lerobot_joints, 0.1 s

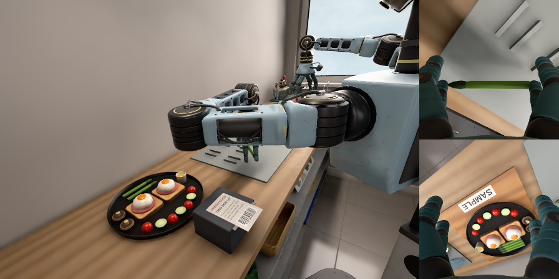R joints 117 31 -106 65 -68 99 122, 564 -216 219, 0 0 -100, 0 100 0, 112, tips 19 -66 131, 19 66 131, -19 66 131, -19 -66 131. L joints 87 66 -83 127 -89 93 45, 382 224 72, 1 0 -100, 96 -28 1, 112, tips 18 66 131, 19 -65 132, -19 -67 131, -19 65 131. Torso joints 649. Base. Camera -210 573 418, 87 -30 -39, -35 -93 -8
{"right_j1.pos": 117.3, "right_j2.pos": 31.2, "right_j3.pos": -106.0, "right_j4.pos": 65.2, "right_j5.pos": -68.5, "right_j6.pos": 98.6, "right_j7.pos": 122.5, "right_grip.pos": 100, "right_thumb_x.pos": 18.6, "right_thumb_y.pos": -65.9, "right_thumb_z.pos": 131.2, "right_index_x.pos": 18.6, "right_index_y.pos": 65.7, "right_index_z.pos": 131.2, "right_middle_x.pos": -18.6, "right_middle_y.pos": 65.7, "right_middle_z.pos": 131.2, "right_ring_x.pos": -18.6, "right_ring_y.pos": -65.7, "right_ring_z.pos": 131.2, "left_j1.pos": 86.6, "left_j2.pos": 66.3, "left_j3.pos": -83.2, "left_j4.pos": 127.4, "left_j5.pos": -89.3, "left_j6.pos": 93.4, "left_j7.pos": 44.6, "left_grip.pos": 100, "left_thumb_x.pos": 18.4, "left_thumb_y.pos": 65.8, "left_thumb_z.pos": 131.2, "left_index_x.pos": 18.6, "left_index_y.pos": -65.1, "left_index_z.pos": 131.5, "left_middle_x.pos": -18.6, "left_middle_y.pos": -66.7, "left_middle_z.pos": 130.8, "left_ring_x.pos": -18.6, "left_ring_y.pos": 65.3, "left_ring_z.pos": 131.3, "t1.pos": 649.3, "forward.pos": 0.0, "left.pos": 0.0, "turn_left.pos": 0.0}

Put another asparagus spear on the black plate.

{"right_j1.pos": 117.3, "right_j2.pos": 31.1, "right_j3.pos": -106.0, "right_j4.pos": 65.2, "right_j5.pos": -68.5, "right_j6.pos": 98.6, "right_j7.pos": 122.5, "right_grip.pos": 100, "right_thumb_x.pos": 18.6, "right_thumb_y.pos": -65.8, "right_thumb_z.pos": 131.2, "right_index_x.pos": 18.6, "right_index_y.pos": 65.7, "right_index_z.pos": 131.2, "right_middle_x.pos": -18.6, "right_middle_y.pos": 65.7, "right_middle_z.pos": 131.2, "right_ring_x.pos": -18.6, "right_ring_y.pos": -65.7, "right_ring_z.pos": 131.2, "left_j1.pos": 86.2, "left_j2.pos": 72.1, "left_j3.pos": -82.7, "left_j4.pos": 126.5, "left_j5.pos": -88.9, "left_j6.pos": 93.8, "left_j7.pos": 49.9, "left_grip.pos": 100, "left_thumb_x.pos": 18.3, "left_thumb_y.pos": 65.9, "left_thumb_z.pos": 131.1, "left_index_x.pos": 18.6, "left_index_y.pos": -64.3, "left_index_z.pos": 131.5, "left_middle_x.pos": -18.6, "left_middle_y.pos": -60.7, "left_middle_z.pos": 132.8, "left_ring_x.pos": -18.6, "left_ring_y.pos": 60.6, "left_ring_z.pos": 133.0, "t1.pos": 649.3, "forward.pos": 0.0, "left.pos": -0.1, "turn_left.pos": 0.0}
